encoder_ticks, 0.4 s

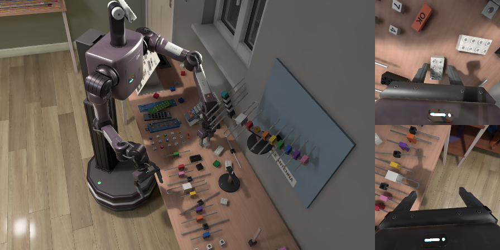R joints -7 -6 36 120 -40 -80 28, 436 -401 108, 45 -19 -88, -39 -92 0, 110. L joints 80 8 -112 56 -65 4 112, 557 66 22, 0 0 -100, 48 88 0, 50. Torso joints 747. Base. Camera 797 -1141 1448, -20 66 -73, 92 37 9
1967,1980,2458,3416,1588,1133,2366,110,2955,2134,776,2680,1310,2096,3328,50,747,0,0,2048

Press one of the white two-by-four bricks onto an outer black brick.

1967,1980,2458,3416,1588,1133,2366,110,2955,2134,776,2680,1310,2096,3328,20,747,0,0,2048
